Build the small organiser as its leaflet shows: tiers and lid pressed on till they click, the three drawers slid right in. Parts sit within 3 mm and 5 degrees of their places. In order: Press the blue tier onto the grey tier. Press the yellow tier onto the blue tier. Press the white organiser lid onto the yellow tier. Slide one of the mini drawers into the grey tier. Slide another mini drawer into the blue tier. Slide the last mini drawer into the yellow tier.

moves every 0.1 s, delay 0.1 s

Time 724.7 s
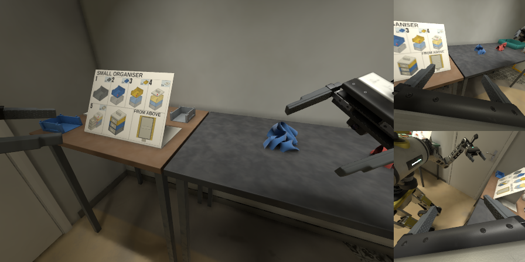C527 R545529303409540493475458587110e619561265 L428532323571523567566513426110e384577243 E495527

hold
Re505492495
Re513481485
Re517472479
Re516470478
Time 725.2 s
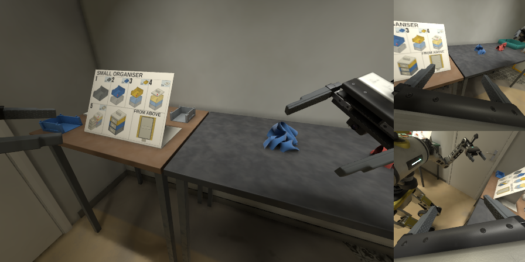C527 R545529303409540493474458587110e623554260 L428532323571523567566513426110e384577243 E495527

Re512470481
Re509473484
Re506476488
Re505480490
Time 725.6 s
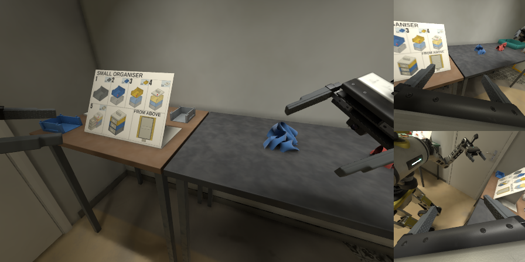C527 R545529303409540493474458587110e627542253 L428532323571523567566513426110e384577243 E495527

Re504484492
hold
Re502494497
hold
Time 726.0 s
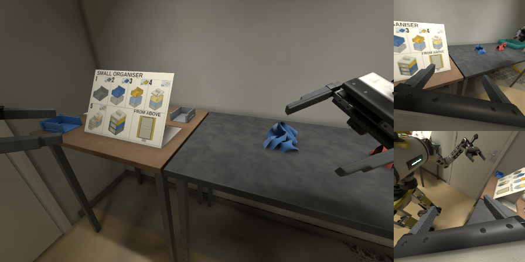C527 R545529303409540493475458587110e628538251 L428532323571523567566513426110e384577242 E495527

Re501493497 Le499500500
hold
hold
Re500496498
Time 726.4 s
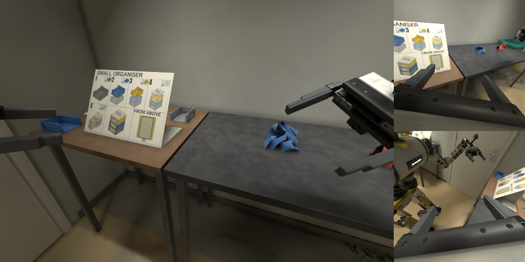C527 R545529303409540493475457587110e628536250 L428532323571523567566513426110e383577243 E495527

hold
hold
Re500496498 Le499500500
hold
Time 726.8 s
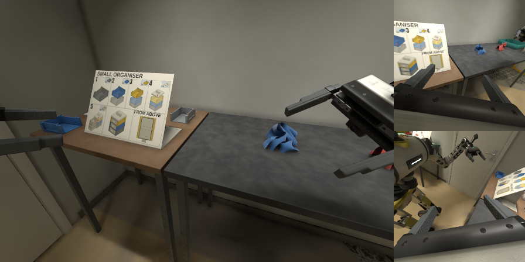C527 R545530303409540492474458587110e628535249 L428533323571523567566513426110e384577242 E495527

hold
hold
hold
hold
R492499489499504498500 L503499494496499503500
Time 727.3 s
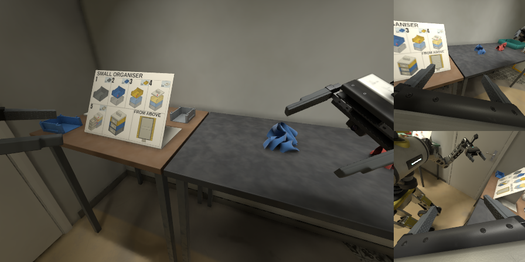C527 R545530303409540493475458587110e628535249 L428533323571523567566513426110e384577242 E495527

R484499479498508495500 L506497487492497507500
R479500474498511493500 L508495480489496510500
R476503479497514492500 L510495478487496511500
R476506488497516492500 L511495476486496511500
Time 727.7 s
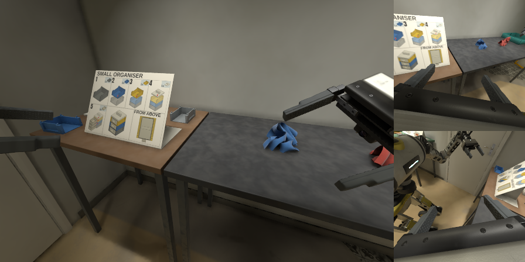C527 R538530295412547503483462591110e629534243 L431531317565539566568511427110e376564240 E495527

R478508498496516492500 L510495476486496511500
R480510505495516492500 L507496481489497509500
R480512508495517493500 L504497486492498506500
R480512509495517493500 L502499493495499503500
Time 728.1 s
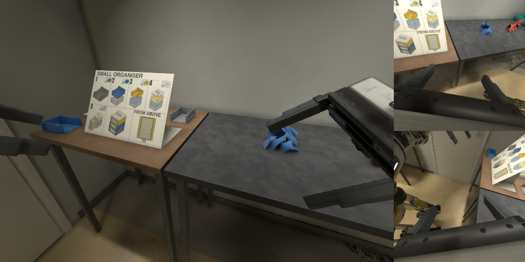C527 R528534295421558520501468595110e627533253 L435529308554559560570508429110e371547236 E495527

R481512510494517493500
R481512512494517494500 L500500500
R481512513494517494500
R481513513494517494500e475486542
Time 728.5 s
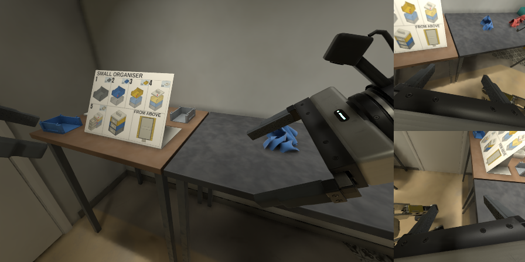C527 R520539299434567533522475594110e620531272 L435529306552562559571507430110e371545236 E495527

R482513513493517495500
R482513513493517495500
R482514514492517495500
R481514514492517495500
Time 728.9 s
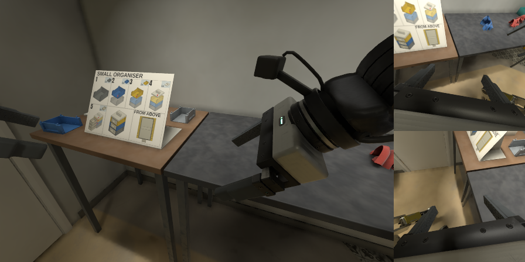C527 R512545305449576540543482588110e606525288 L435529306552562559571507430110e371545236 E495527

R481514513492517496500
R481513512492517497500
R481513513491516497500
R481514513491516497500
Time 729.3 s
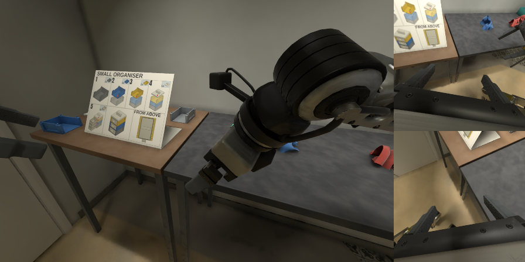C527 R504551311464584541563489577110e591521299 L435529306552562559571507430110e371545236 E495527

R480514512491516498500
R480513512491516499500
R481513512492515499500
R484511510493512499500
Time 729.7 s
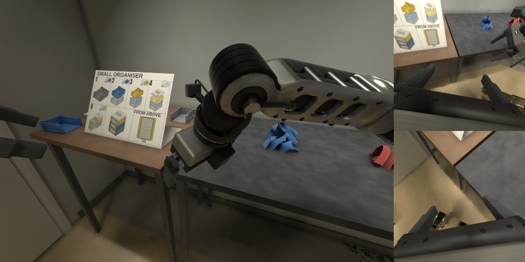C527 R495557317476590536580497560110e577521305 L435529306552562559571507430110e371545236 E495527

R488508507495509500500
R494504503497505500500
hold
hold
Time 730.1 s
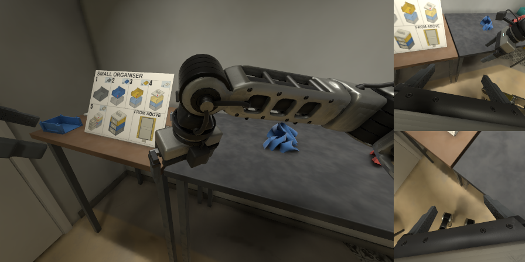C527 R491560319481593532586500551110e572521306 L435529306552562559571507430110e371545236 E495527

R500499500e502497499
R500496501e502494499 L500497500
R500492500e501490499 L500492500e500492500
R500487500e501486500 L500486500e500487500
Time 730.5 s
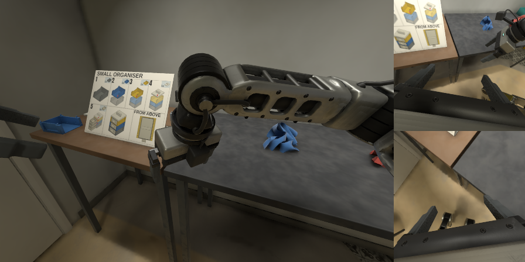C527 R491559319481593532586500551110e573519306 L435529306553562559571507430110e371544236 E495527

R500482500e501482500 L500481500e500482500
R500477500e501478500 L500477500e500478501
R500473500e500476499 L500473500e500475503
R500476500e500479500 L500477500e500478502
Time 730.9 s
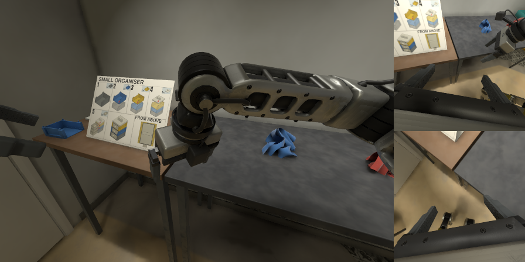C527 R491558319481593532586500551110e573518306 L435528306553562559571507430110e371543237 E495527

R500478500e500480500 L500479500e500479500
R500481500e501480500 L501481501e500480500
R500480500e501480500 L500479500e500480500
R500480500e500480500 L500479500e500479500
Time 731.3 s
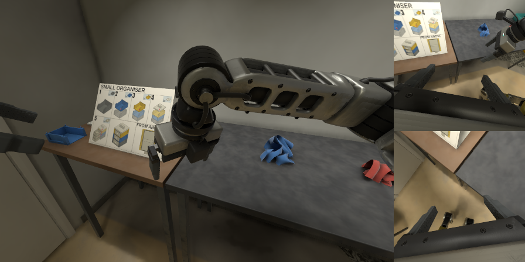C527 R491558319481593532586500551110e573518306 L435527306552562559571507430110e371543237 E495527

R500480500e500480500 L500480500e500480500
R500481500e501480500 L500482500e500481499
R500480500e501480500 L500481500e500480500
R500481500e501481500 L500480500e500480500
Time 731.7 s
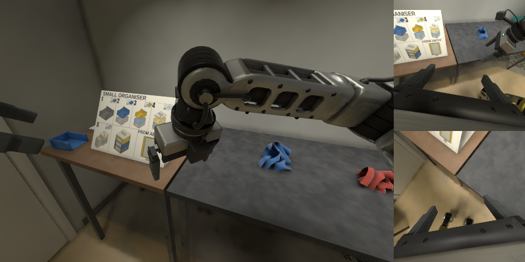C527 R491558319481593532586500551110e573518306 L435528306553562559571507430110e371543237 E495527

R500480500e500481500 L500480500e500480500
R500482500e500481500 L500482500e500481500
R500482500e500481500 L500482500e500482500
R500482500e501482500 L500482500e500482500
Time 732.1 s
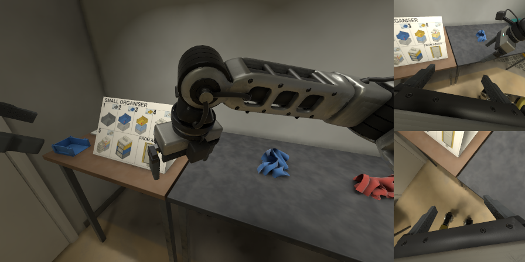C527 R491557319481593532586500551110e573518306 L435527306552562559571507430110e371543237 E495527

R500482500e501483500 L500482500e500482500
R500483500e500483500 L500483500e500483500
R500483500e500483500 L500483500e500483500
R500483500e500483500 L500483500e500483500
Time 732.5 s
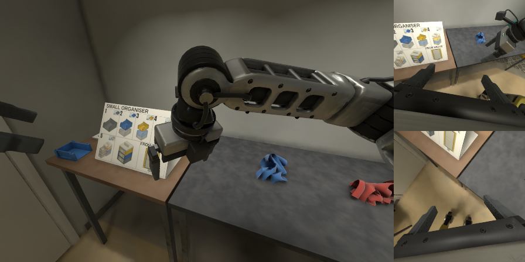C527 R491557319481593532586500551110e573518306 L435527306552562559571507430110e371543237 E495527

R500485500e501484500 L500485500e500484499
R500490500e501487501 L500490501e500487497
Re501493501
L500499500
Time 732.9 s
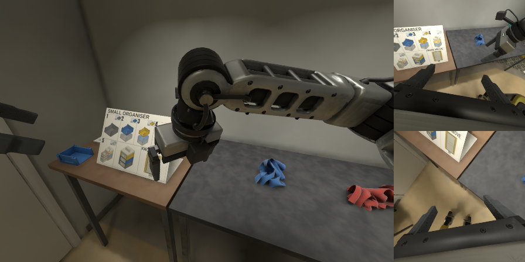C527 R491559319481593533586500551110e573520306 L435529307552562559571507430110e371545236 E495527

R500500500
hold
hold
hold
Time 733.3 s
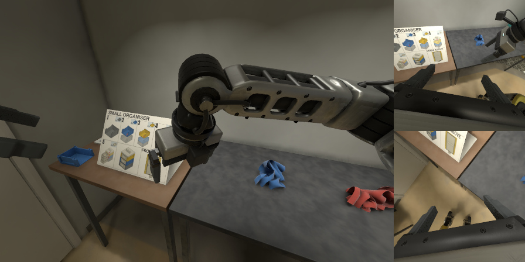C527 R491559319481593532586500551110e573520306 L435529306553562559571507430110e371545236 E495527

B502500505
B506500513
B510500522
B514500531
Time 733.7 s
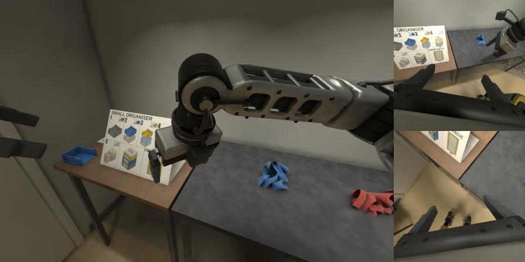C527 R491559319481593532586500551110e573520306 L435529306552562559571507430110e371545236 E495527

R499500500 B517501540
R499500500 B521501548
B524501555
L499500500 B527501562
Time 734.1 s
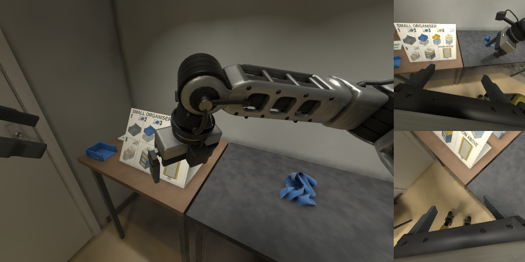C527 R491559319481593532586500551110e573520306 L435529306552562559571507430110e371545236 E495527

B530502567
R499500500 L499500499500499500500 B532502572
L499501500 B533503577
R499500500 B534503580
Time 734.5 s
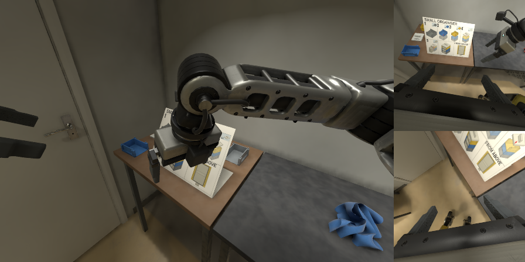C527 R491559319481593532586500551110e572520306 L435529306552562559571507430110e370545235 E495527

B536503581
B536502582
B536503583
B535503582
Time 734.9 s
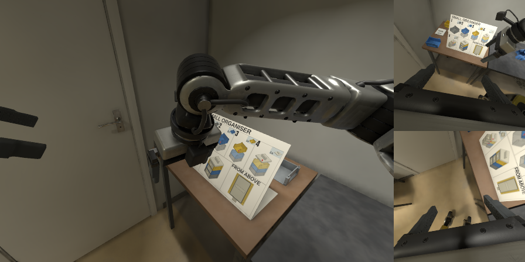C527 R491559319481593532586500551110e572520306 L435529306552562559571507430110e370545235 E495527

B534503579
B533502575
B531502571
B529501566
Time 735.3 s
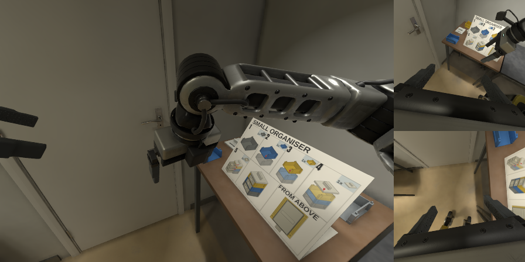C527 R491559319481593532586500551110e572520306 L435529306552562559571507430110e371545235 E495527

B526501560
B523501553
B520501545
B517501537
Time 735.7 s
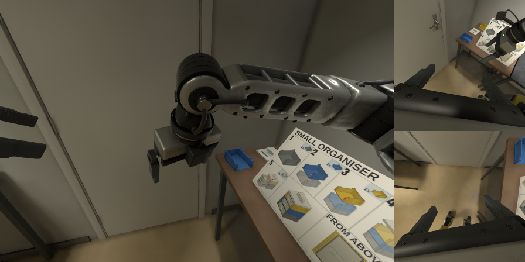C527 R491559319481593532586500551110e572520306 L435529306552562559571507430110e371545235 E495527

R501500500 L501500500 B513500529
B508500520
L501499500500501500500 B504500511
R501499499 B506500503
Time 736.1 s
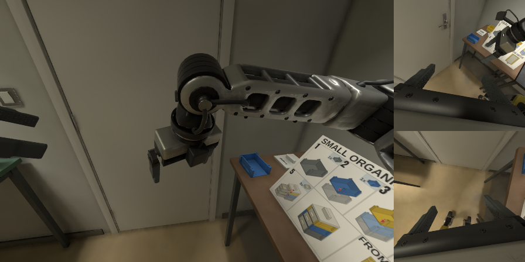C527 R491559319481593532586500551110e573520306 L435529306552562559571507430110e371545236 E495527

L500500500 B517500500
B531500500
B540500501
B537500501
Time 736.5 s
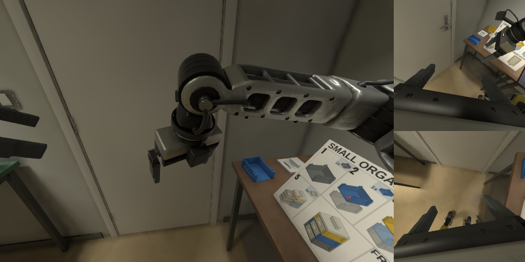C527 R491559319481593532586500551110e573520306 L435529306553562559571507430110e371545236 E495527

B524500501
B512500501
B514500500
B527500500
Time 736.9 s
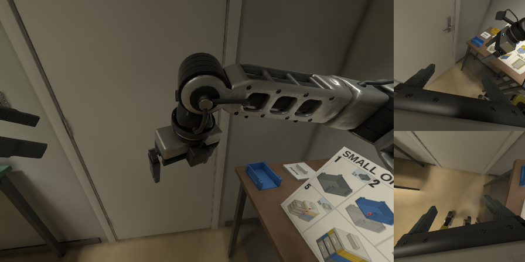C527 R491559319481593533586500551110e573520307 L435529307553561559571507430110e371545237 E495527

B543500500
B552500500
B553500500
B547500501
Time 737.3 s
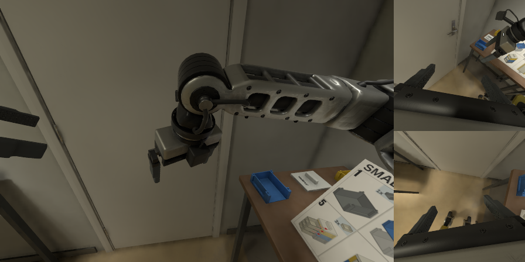C527 R491559319481593532586500551110e573520305 L435529306553562559571507430110e371545235 E495527

B535500501
B519500500
B509500496
B513500486
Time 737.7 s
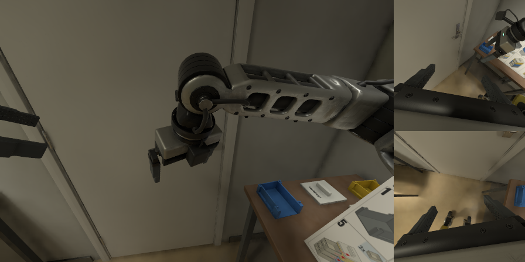C527 R491559319481593532586500551110e573520306 L435529306553562559571507429110e371545236 E495527

B527499472
R501502504 L501502505 B543499459
B554498450
R501501502 B560497445
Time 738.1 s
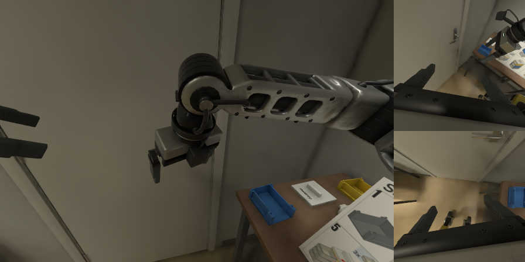C527 R491559319481593533586500551110e573520306 L435529306553562559571507430110e371545236 E495527

L501500500 B560497444
B556497447
B548498454
B537499465
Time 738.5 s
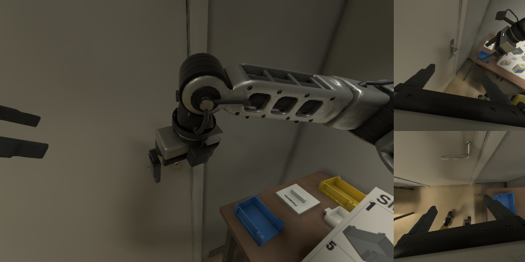C527 R491559319481593532586500551110e573520305 L435529306553562558571507429110e371545235 E495527

B523499478
B509499490
R499499497 L499498497 B498500491
B492501481
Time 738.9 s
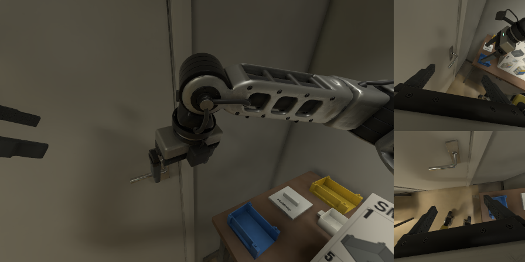C527 R491559319481593532586500551110e573520306 L435529306553562559571507429110e371545236 E495527

R500499499 L500500499 B490501467
R502500501 B488500454
B485500443
B482501434
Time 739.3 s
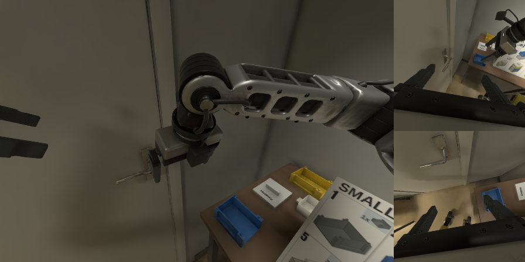C527 R491559319481593532586500551110e573520305 L435529306553562559571507429110e371545236 E495527

L501499499 B481502428
B480502425
L500500501 B479502424
R501500500 B479501425
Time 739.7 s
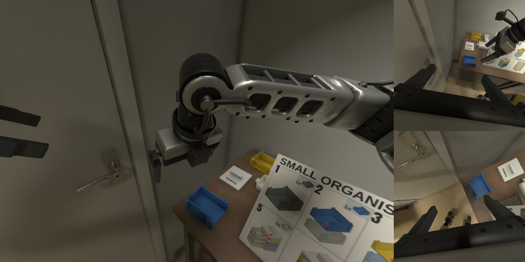C527 R491559319481593532586500551110e573520306 L436529307553562559571507429110e371545236 E495527

B481501429
B483501436
B485501446
R499500500 B488501456
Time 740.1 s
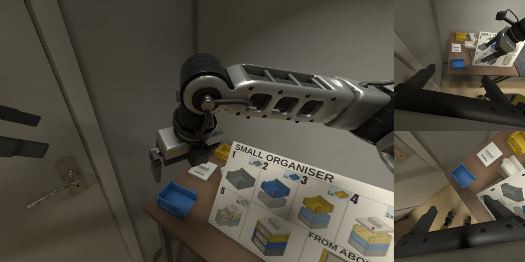C527 R492559319481593532586500551110e573520306 L435529307553562559571507430110e371545236 E495527

B491500468
R498500500 L499500500 B495500481
hold
L498500500
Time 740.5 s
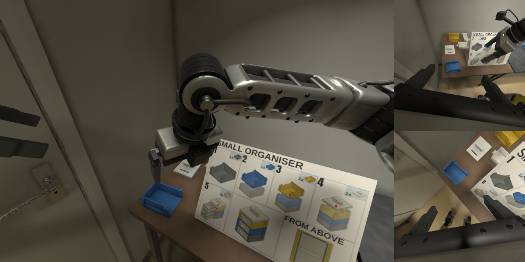C527 R491559319481593532586500551110e573520306 L435529307552562559571507430110e371545236 E495527

hold
hold
hold
R495512508500496500500
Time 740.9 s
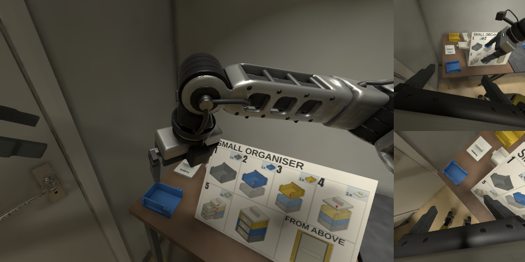C527 R491559319481593532586500551110e573520306 L435529306553562559571507430110e371545236 E495527

R489525516500491500500
R484535523500488500500
R481540527501486501500
R480543529501485501500
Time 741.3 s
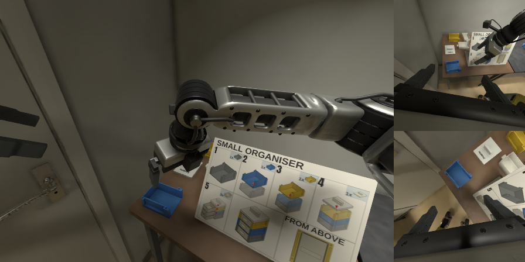C527 R485573328476593529576500565110e570529308 L435529306553562559571507430110e371545236 E495527

R481544529500484500500
R480544529500484500500
R480544529501485501500
R481543529501485501500
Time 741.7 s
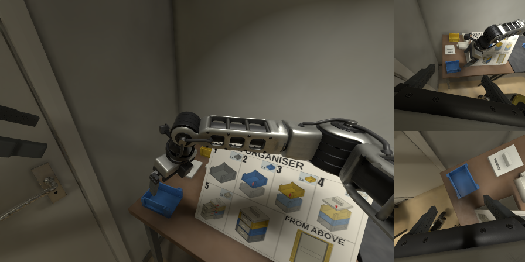C527 R477592340470593522559500580110e563541309 L435529306552562559571507430110e371545236 E495527

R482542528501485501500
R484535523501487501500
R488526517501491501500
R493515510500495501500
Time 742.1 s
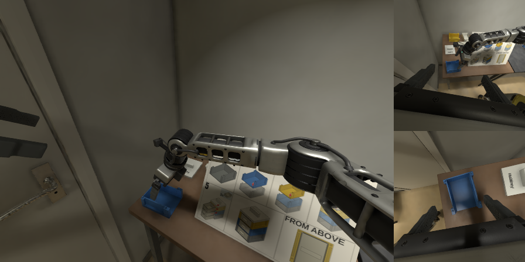C527 R470607350465592517543500590110e553549309 L435529306552562559571507430110e371545236 E495527

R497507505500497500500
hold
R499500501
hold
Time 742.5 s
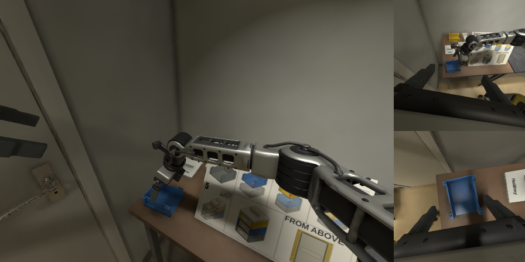C527 R469609352465592516541500591110e551551308 L435529306553562559571507430110e371545236 E495527

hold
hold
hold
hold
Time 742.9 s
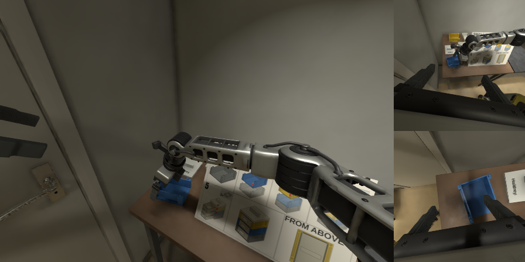C527 R469609352465592516541500591110e551551308 L435529306553562559571507430110e371545236 E495527

hold
R507501509500497500500
R513502519500494500500
R517506527500492500500
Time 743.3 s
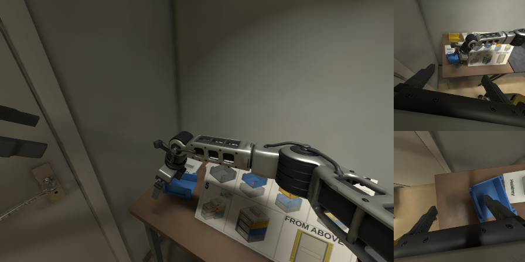C527 R472609356464592514537500593110e552551308 L435529306553562559571507430110e371545236 E495527

R515512528500492500500
R507520519500494500500
R499527508
R495528502
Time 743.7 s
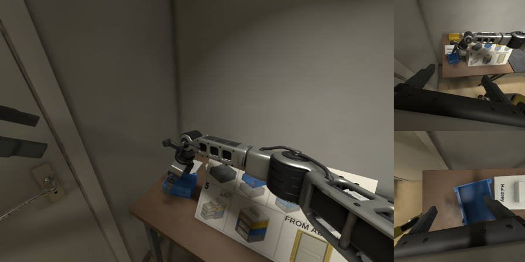C527 R475617364463592511529501596110e545555307 L435529306553562559571507430110e371545236 E495527

R495526501
R496521502
R496518502
R497511501
